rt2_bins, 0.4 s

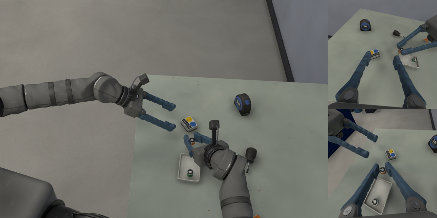R 571 -316 80, 65 51 -56, 63 -78 1, 19. L 626 -223 94, 24 -82 -51, -96 -28 0, 72. Camera -141 -397 1047, 63 16 -76, 30 -95 4

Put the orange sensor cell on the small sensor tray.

0 109 122 118 128 128 108 229 128 128 128 128 128 128 107
